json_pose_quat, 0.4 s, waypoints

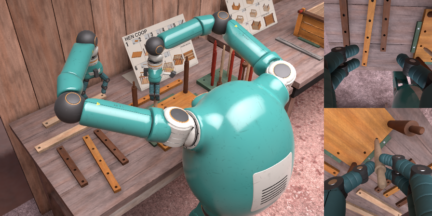R 354 106 247, -3 3 -100, -79 62 4, 4, tips 0 -11 145, 12 10 146, -12 10 146. L 415 343 323, 0 1 -100, 9 -100 -1, 56, tips 0 37 146, 12 -36 147, -12 -36 147. Base. Camera -633 702 1179, 64 -41 -65, -54 -84 -1
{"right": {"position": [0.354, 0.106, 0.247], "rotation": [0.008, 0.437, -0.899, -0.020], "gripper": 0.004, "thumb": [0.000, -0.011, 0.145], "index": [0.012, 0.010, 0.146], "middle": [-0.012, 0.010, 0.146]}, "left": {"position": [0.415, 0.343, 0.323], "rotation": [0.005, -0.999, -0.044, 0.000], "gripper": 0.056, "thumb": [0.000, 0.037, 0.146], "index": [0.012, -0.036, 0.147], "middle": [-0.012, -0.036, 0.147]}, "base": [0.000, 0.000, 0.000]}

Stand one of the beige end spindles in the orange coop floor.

{"right": {"position": [0.355, 0.110, 0.231], "rotation": [0.005, 0.437, -0.899, -0.022], "gripper": 0.000, "thumb": [0.000, -0.003, 0.141], "index": [0.012, 0.003, 0.144], "middle": [-0.012, 0.002, 0.143]}, "left": {"position": [0.415, 0.343, 0.324], "rotation": [0.004, -0.999, -0.041, -0.003], "gripper": 0.055}}
